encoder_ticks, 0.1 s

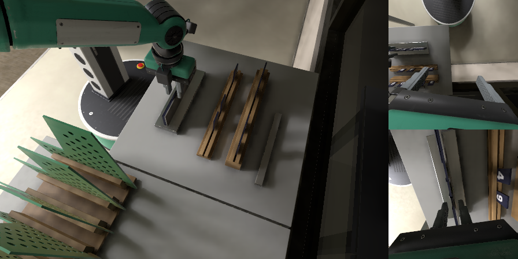R joints 116 36 -126 113 -77 64 -34, 522 -167 84, 0 1 -100, 98 21 0, 24. L joints 97 35 -64 110 -73 115 -99, 482 138 318, 0 0 -100, 0 100 0, 110. Torso joints 505. Camera 808 -467 593, -30 39 -87, 83 56 -3
3369,2457,615,3339,1172,2774,1658,24,3154,2443,1315,3304,1218,3359,920,110,505

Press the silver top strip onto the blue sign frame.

3385,2450,633,3310,1208,2802,1631,33,3153,2443,1314,3304,1217,3358,919,110,505
